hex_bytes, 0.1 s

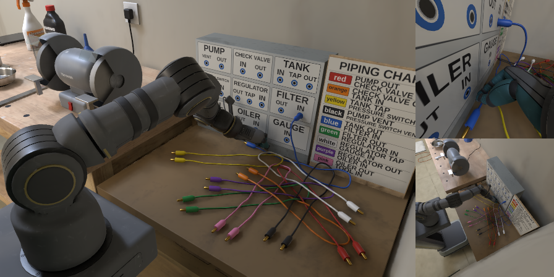R 162 528 851, 41 77 49, 80 -5 -60, 0, tips 12 34 105, 14 42 105, 6 36 62. Base. Camera 550, 0 51 86, 100 1 0

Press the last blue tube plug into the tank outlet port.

7E17FB81F800800800FFF800800800800800800800800800800800800
